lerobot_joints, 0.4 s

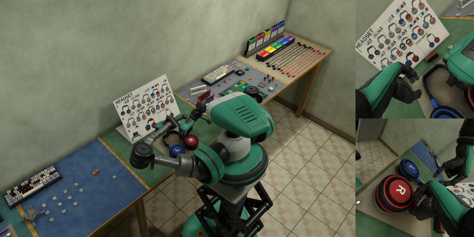R joints 85 52 -88 118 93 -43 -30, 420 -18 33, 13 12 -98, 3 99 12, 12, tips 15 31 124, 23 58 126, 6 59 125, -10 43 56, -22 42 51. L joints 126 49 -116 128 64 -63 78, 470 97 103, 0 0 -100, -99 15 0, 26, tips 15 -26 124, 24 -67 125, 6 -67 125, -10 -40 66, -21 -39 60. Torso joints 222. Base. Camera -488 874 1426, 53 -49 -70, -68 -73 0
{"right_j1.pos": 85.0, "right_j2.pos": 52.2, "right_j3.pos": -88.2, "right_j4.pos": 118.5, "right_j5.pos": 92.5, "right_j6.pos": -43.2, "right_j7.pos": -30.3, "right_grip.pos": 13, "right_thumb_x.pos": 15.1, "right_thumb_y.pos": 31.5, "right_thumb_z.pos": 124.3, "right_index_x.pos": 23.1, "right_index_y.pos": 57.9, "right_index_z.pos": 125.6, "right_middle_x.pos": 6.0, "right_middle_y.pos": 59.2, "right_middle_z.pos": 125.0, "right_ring_x.pos": -9.9, "right_ring_y.pos": 43.2, "right_ring_z.pos": 56.0, "right_little_x.pos": -21.8, "right_little_y.pos": 41.5, "right_little_z.pos": 50.7, "left_j1.pos": 125.7, "left_j2.pos": 49.2, "left_j3.pos": -116.3, "left_j4.pos": 127.5, "left_j5.pos": 63.6, "left_j6.pos": -63.1, "left_j7.pos": 78.2, "left_grip.pos": 27, "left_thumb_x.pos": 15.1, "left_thumb_y.pos": -26.2, "left_thumb_z.pos": 124.5, "left_index_x.pos": 23.9, "left_index_y.pos": -66.9, "left_index_z.pos": 125.3, "left_middle_x.pos": 6.0, "left_middle_y.pos": -66.9, "left_middle_z.pos": 124.7, "left_ring_x.pos": -9.8, "left_ring_y.pos": -40.0, "left_ring_z.pos": 65.9, "left_little_x.pos": -21.4, "left_little_y.pos": -39.1, "left_little_z.pos": 59.6, "t1.pos": 222.4, "forward.pos": 0.0, "left.pos": 0.0, "turn_left.pos": 0.0}

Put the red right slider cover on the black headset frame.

{"right_j1.pos": 84.2, "right_j2.pos": 52.1, "right_j3.pos": -88.6, "right_j4.pos": 118.0, "right_j5.pos": 91.9, "right_j6.pos": -42.6, "right_j7.pos": -30.8, "right_grip.pos": 0, "right_thumb_x.pos": 19.0, "right_thumb_y.pos": 68.7, "right_thumb_z.pos": 106.3, "right_index_x.pos": 20.2, "right_index_y.pos": 38.7, "right_index_z.pos": 116.5, "right_middle_x.pos": 5.1, "right_middle_y.pos": 42.9, "right_middle_z.pos": 117.0, "right_ring_x.pos": -9.9, "right_ring_y.pos": 42.2, "right_ring_z.pos": 57.0, "right_little_x.pos": -21.3, "right_little_y.pos": 41.1, "right_little_z.pos": 51.5, "left_j1.pos": 125.7, "left_j2.pos": 49.2, "left_j3.pos": -116.3, "left_j4.pos": 127.4, "left_j5.pos": 63.6, "left_j6.pos": -63.0, "left_j7.pos": 78.1, "left_grip.pos": 27, "left_thumb_x.pos": 15.4, "left_thumb_y.pos": -25.6, "left_thumb_z.pos": 124.4, "left_index_x.pos": 23.8, "left_index_y.pos": -67.1, "left_index_z.pos": 124.8, "left_middle_x.pos": 5.7, "left_middle_y.pos": -67.1, "left_middle_z.pos": 124.8, "left_ring_x.pos": -9.8, "left_ring_y.pos": -39.9, "left_ring_z.pos": 65.8, "left_little_x.pos": -20.8, "left_little_y.pos": -39.2, "left_little_z.pos": 59.1, "t1.pos": 222.3, "forward.pos": -0.1, "left.pos": 0.0, "turn_left.pos": 0.0}
